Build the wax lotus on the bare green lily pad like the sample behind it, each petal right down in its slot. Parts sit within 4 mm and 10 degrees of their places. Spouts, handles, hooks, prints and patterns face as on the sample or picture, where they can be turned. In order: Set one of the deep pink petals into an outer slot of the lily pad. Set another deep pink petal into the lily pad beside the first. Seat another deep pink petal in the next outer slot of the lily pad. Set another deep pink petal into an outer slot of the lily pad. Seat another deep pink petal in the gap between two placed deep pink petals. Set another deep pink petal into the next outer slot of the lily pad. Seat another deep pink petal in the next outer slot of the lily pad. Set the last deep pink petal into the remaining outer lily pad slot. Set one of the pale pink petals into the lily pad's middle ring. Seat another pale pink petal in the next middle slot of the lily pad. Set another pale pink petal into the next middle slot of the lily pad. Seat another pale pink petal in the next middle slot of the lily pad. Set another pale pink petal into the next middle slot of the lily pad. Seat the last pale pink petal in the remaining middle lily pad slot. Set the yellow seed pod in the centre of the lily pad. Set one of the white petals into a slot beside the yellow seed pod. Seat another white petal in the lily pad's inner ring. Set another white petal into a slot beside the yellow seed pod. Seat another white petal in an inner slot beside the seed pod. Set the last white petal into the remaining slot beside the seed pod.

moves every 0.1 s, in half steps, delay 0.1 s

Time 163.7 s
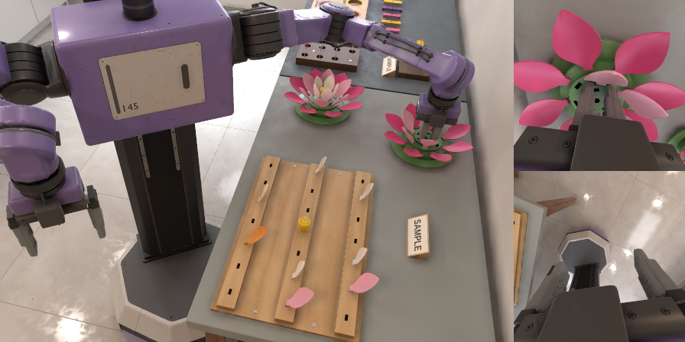C545 R426655369500600500406500465094e350586402 L612701486502599510403500523017e552647541

hold
hold
L500498500500500500483
hold
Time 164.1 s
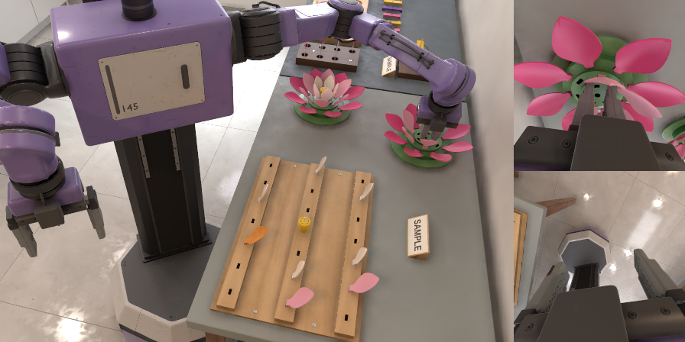C545 R426655369500600500406500465094e350586402 L612700486506597523403501523017e556643538

hold
hold
L500502500
L500508502
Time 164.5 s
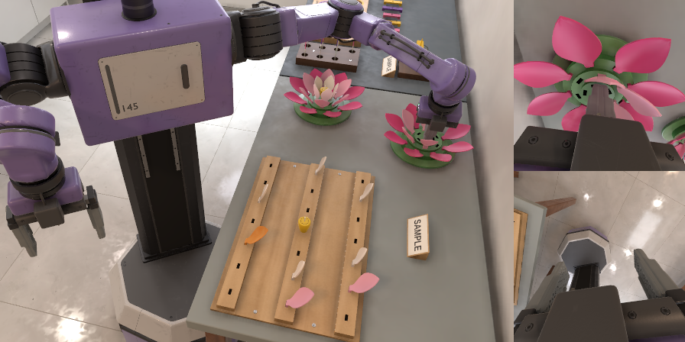C545 R426655369500600500406500465094e350586402 L612699486506597523403501523000e556643538

L500514502
L500518502
L500518502
L500520502e498512498
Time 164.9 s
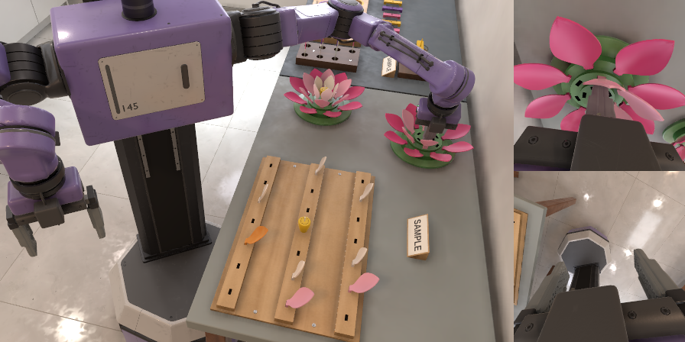C545 R426655369500600500406500465094e350586402 L612701486506597523403501523000e556643538

L500518502
hold
hold
L500510502
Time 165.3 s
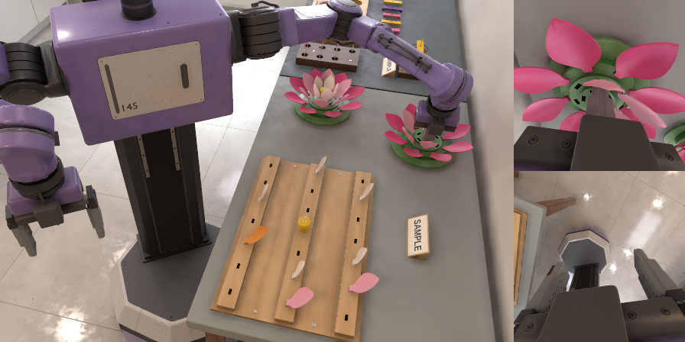C545 R425655369500600500406500465094e350586402 L612703486507597523403501523000e555644538

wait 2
L500498502
L500480502
L500446502
L498414500
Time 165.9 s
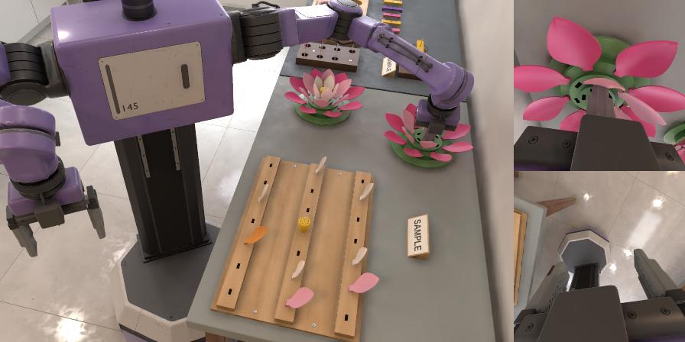C545 R426655369500600500406500465094e350586402 L612701486506597523403501523000e555644538

L490406494
L481416481500498502523
L460440452500492502500
L436460423500486502500
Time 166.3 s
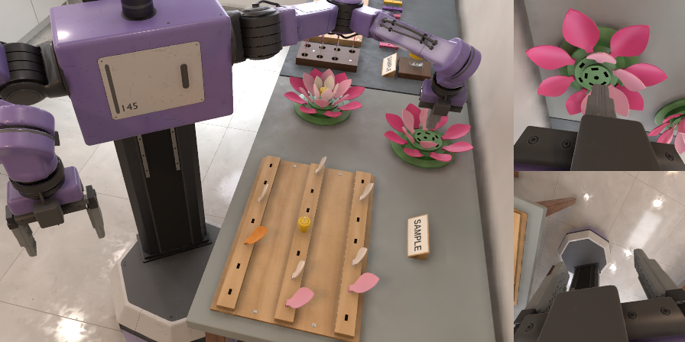C545 R426655369500600500406500465094e350586402 L610686485506597523403501522015e556640539

L413480398498474502500
L399490385496464502500
L394498379494452502500
L392500377494446502500
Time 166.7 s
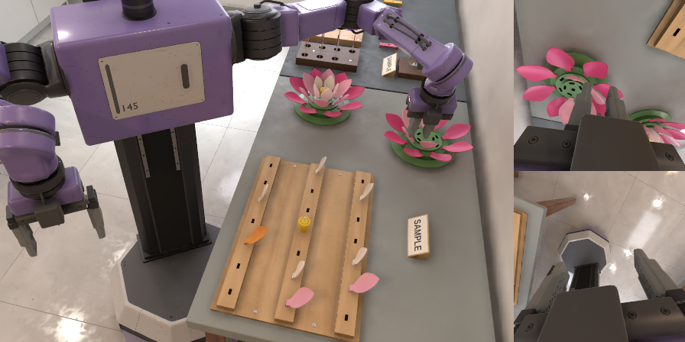C545 R426655369500600500406500465094e350586402 L595682467502598522400501507023e561634534

L394502377494442500500
L394502375494442500500
L394502375492442500500
L394500375492442500500
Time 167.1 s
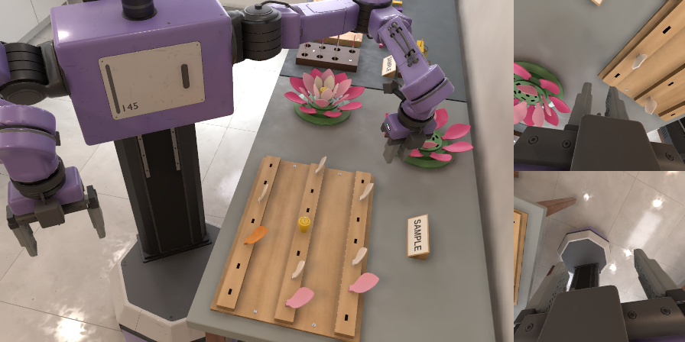C545 R426655369500600500406500465094e350586402 L577682446496598519404501473023e568630521

L394500377492440498500
L394500375492440498500
L396500375492440498500
L396500375492442498500
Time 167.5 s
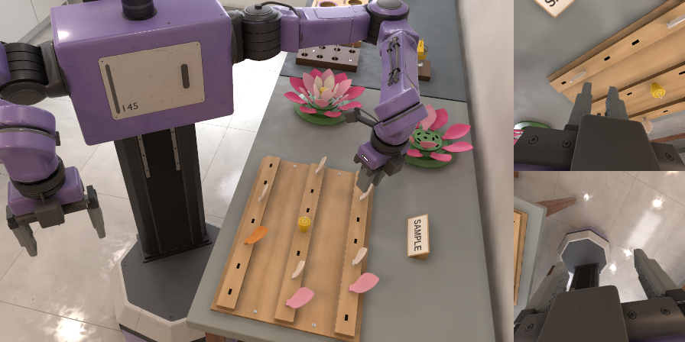C545 R426655369500600500406500465094e350586402 L558682425492599513419501441023e574628503

L398500375494442496500
L396500375494442494500
L398500373494442494500e477482365
L398500373494442494500e464482366
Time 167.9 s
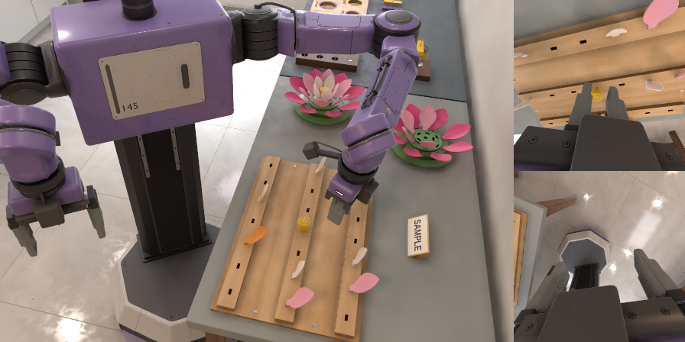C545 R426655369500600500406500465094e350586402 L540682403492599507444501417023e574625481

L398502375494448496500e452488368
L400508377494456496500e440486371
L409520389496470498500e437496387
L424532406496480498500e439510403
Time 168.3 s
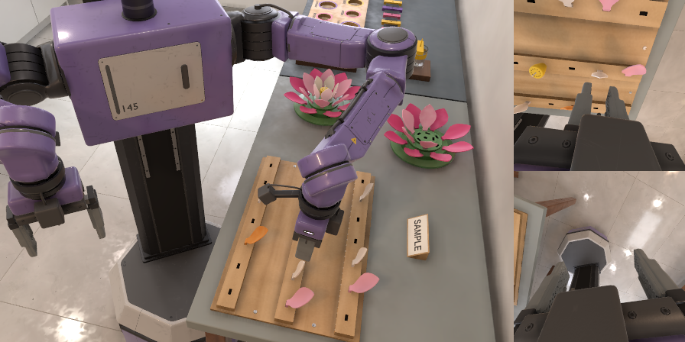C545 R426655369500600500406500465094e350586402 L522683382493600503471501404023e566622457

L451540438
L474538465
L493526486
hold
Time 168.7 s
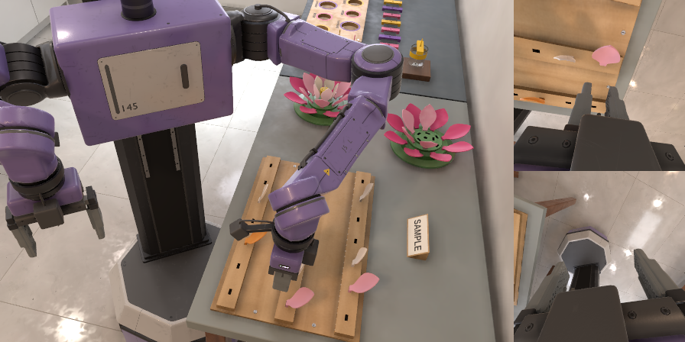C545 R426655368500600500406500465094e350586402 L514690372494600502477501403023e558624444

hold
hold
L500516498
L500532498
L500554500
